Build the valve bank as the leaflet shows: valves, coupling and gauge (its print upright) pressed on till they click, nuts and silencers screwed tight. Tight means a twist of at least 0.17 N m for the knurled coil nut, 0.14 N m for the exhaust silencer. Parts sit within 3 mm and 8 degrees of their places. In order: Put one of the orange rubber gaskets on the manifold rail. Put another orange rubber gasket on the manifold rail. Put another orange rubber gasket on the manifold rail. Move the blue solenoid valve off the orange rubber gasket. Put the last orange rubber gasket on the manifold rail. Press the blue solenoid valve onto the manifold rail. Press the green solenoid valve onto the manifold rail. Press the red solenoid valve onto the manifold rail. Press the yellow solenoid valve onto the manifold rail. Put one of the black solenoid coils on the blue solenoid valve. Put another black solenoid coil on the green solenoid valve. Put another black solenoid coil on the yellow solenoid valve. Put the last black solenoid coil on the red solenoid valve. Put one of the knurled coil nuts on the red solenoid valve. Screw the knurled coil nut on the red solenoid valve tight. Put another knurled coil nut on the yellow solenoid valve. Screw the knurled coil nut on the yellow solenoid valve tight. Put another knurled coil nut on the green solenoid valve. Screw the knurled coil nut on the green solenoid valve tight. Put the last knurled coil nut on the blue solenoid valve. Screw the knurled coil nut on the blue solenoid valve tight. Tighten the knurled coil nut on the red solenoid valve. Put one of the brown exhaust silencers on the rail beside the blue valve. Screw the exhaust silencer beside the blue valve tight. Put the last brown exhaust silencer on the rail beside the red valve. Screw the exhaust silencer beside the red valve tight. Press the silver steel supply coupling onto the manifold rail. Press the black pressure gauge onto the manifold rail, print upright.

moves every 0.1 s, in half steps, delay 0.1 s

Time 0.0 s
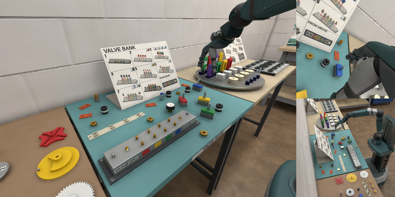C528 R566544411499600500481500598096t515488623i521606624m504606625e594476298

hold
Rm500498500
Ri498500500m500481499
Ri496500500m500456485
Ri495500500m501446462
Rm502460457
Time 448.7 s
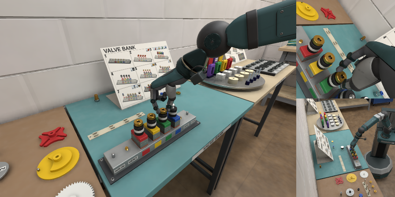C528 R507557343500600500414500551001t503534624i527556625m507545569e608487287

Rt514510497i494488494
Rt515511497i494488494
Rt516512496i494488494
Ri494487494
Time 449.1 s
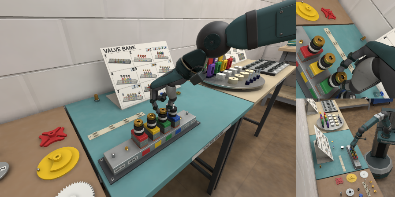C528 R507557343500600500414500551003t503533623i523558625m507545569e608487287

Rt517514496
hold
Rt513498501i497503500
Rt512495501i497506500
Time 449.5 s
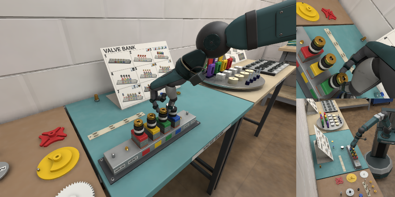C528 R506557342500600500414500551008t503529623i518559625m507545569e608487287

Rt512495501i498507500
Rt501497500i502504500
Rt493500500i508501500
Rt487504500i512496500
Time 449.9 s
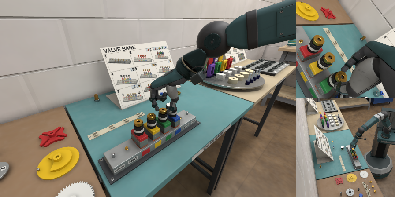C528 R507557343500600500414500551016t511524624i519566625m507545570e608487287

Rt487507500i512493500
Rt493508500i506492500
Rt503511499i498490498
Rt511515498i493486496
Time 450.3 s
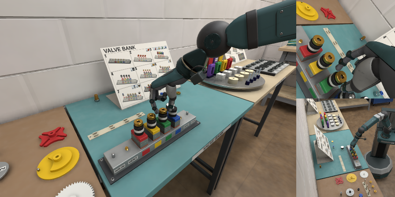C528 R507557343500600500414500551005t499531624i530558625m507545570e608487287

Rt513515497i492485494
Rt514509499i494488496
hold
Rt513509498i494488495
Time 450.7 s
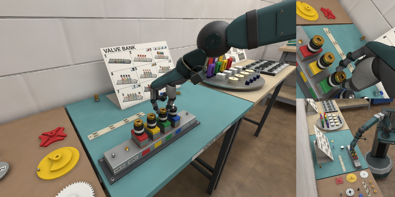C528 R507557343500600500414500551001t504534624i528556625m507545570e608487287

Ri493488494
Rt513510497
Rt514511497
Rt515512496i496488494
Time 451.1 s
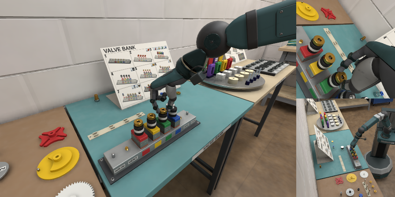C528 R507557343500600500414500551003t503533624i524557625m507545570e608487287

Ri496488494
Rt515513497
Rt510510498i497491496
Rt506500500i499501499
Rt505493501i501507500
